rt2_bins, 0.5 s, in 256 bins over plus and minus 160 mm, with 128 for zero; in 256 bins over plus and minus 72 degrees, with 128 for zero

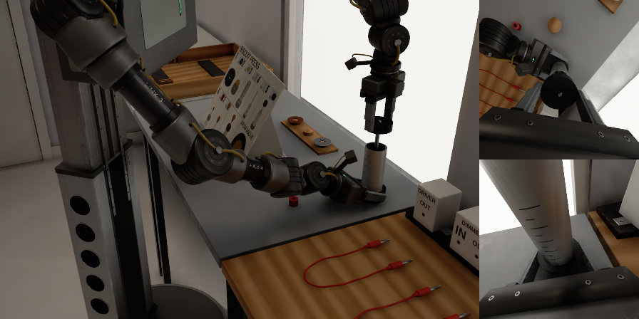R 618 129 20, 66 63 -41, 69 -72 0, 73. L 618 130 213, 0 0 -100, 50 87 0, 65. Base. Camera 689 -1084 748, -30 83 -47, 95 32 -2

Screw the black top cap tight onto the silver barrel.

0 128 128 128 128 128 128 109 124 129 95 124 114 128 128 128 128 128
